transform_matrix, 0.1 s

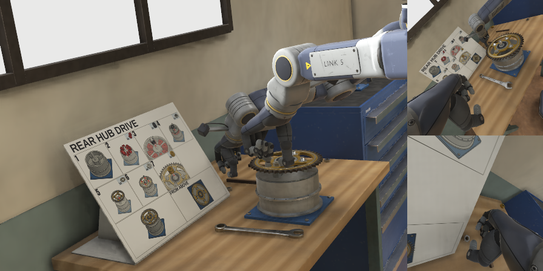R 615 -189 43, 0 -1 -100, 63 -78 0, 14, tips 17 26 106, 18 67 107, 6 43 74, -10 40 66, -21 39 60. L 393 220 202, 0 0 -100, -76 65 0, 15, tips 18 -26 106, 17 -68 108, 6 -43 74, -10 -40 66, -21 -39 60. Base. Camera 171 1263 544, 32 -92 -24, -95 -29 -12
right matrix: 0.780 0.626 0.000 0.615 0.626 -0.780 -0.005 -0.189 -0.003 0.004 -1.000 0.043; gripper: 0.014; thumb: 0.017 0.026 0.106; index: 0.018 0.067 0.107; middle: 0.006 0.043 0.074; ring: -0.010 0.040 0.066; little: -0.021 0.039 0.060
left matrix: -0.647 -0.762 -0.001 0.393 -0.762 0.647 -0.001 0.220 0.001 0.000 -1.000 0.202; gripper: 0.015; thumb: 0.018 -0.026 0.106; index: 0.017 -0.068 0.108; middle: 0.006 -0.043 0.074; ring: -0.010 -0.040 0.066; little: -0.021 -0.039 0.060
base: 0.000 0.000 0.000

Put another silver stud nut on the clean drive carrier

right matrix: 0.812 0.583 -0.002 0.615 0.583 -0.812 -0.006 -0.189 -0.005 0.004 -1.000 0.017
left index: 0.017 -0.068 0.107
